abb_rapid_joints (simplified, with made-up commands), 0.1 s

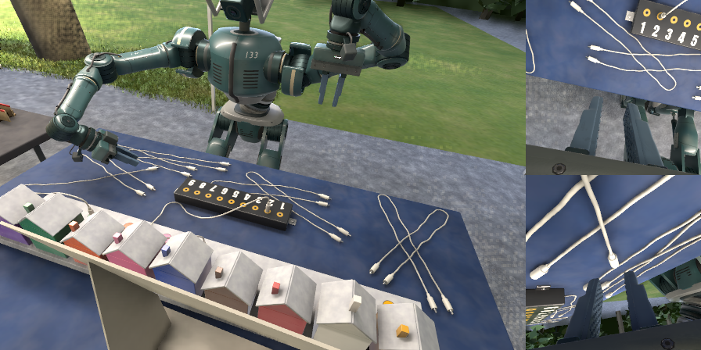R joints 85 42 -100 64 136 -94 67, 469 -218 57, -48 55 -68, -76 -65 1, 24. L joints 144 62 -113 96 -62 113 -145, 386 352 338, 0 0 -100, 0 -100 0, 23. Torso joints 260. Base. Camera 1063 365 597, -77 -19 -62, -29 96 7
T_ROB_R: MoveAbsJ [84.8,42.3,-100.2,64.3,136.4,-93.9,67.3], v10, fine, tool0;
T_ROB_R: g_MoveTo 23.9;
T_ROB_L: MoveAbsJ [143.7,61.9,-112.6,96.0,-62.4,112.7,-145.1], v10, fine, tool0;
T_ROB_L: g_MoveTo 23.5;
Set_torso [260.1];
Set_base [0.0,0.0,0.0];

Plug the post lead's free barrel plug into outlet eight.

T_ROB_R: MoveAbsJ [84.2,43.5,-100.0,68.6,136.2,-90.8,69.5], v200, fine, tool0;
Set_base [0.1,0.3,0.0];
